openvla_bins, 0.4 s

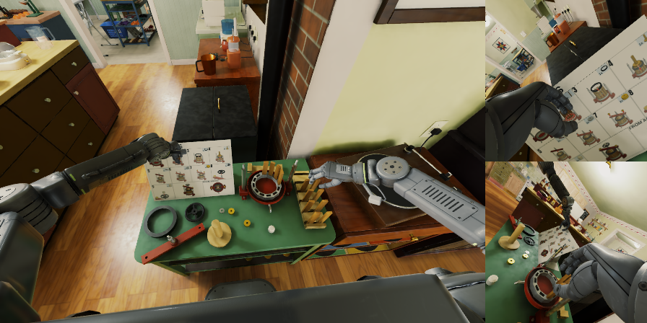R 255 74 602, -34 48 81, -86 -50 -6, 26, tips 13 20 105, 20 58 106, 5 58 105, -8 34 56, -18 33 50. L -264 -13 725, 5 61 79, 16 78 -60, 20, tips 12 -23 105, 20 -55 106, 5 -56 105, -8 -33 56, -18 -33 50. Base. Head -6 52. Camera 788, 0 -62 -78

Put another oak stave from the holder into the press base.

144 127 159 124 157 150 74 128 126 129 128 130 128 128 129 128 128 128 129 129 128 128 128 128 128 128 128 128 64 128 128 128 128 128 128 128 128 128 128 128 128 128 128 128 128 128 128 128 128
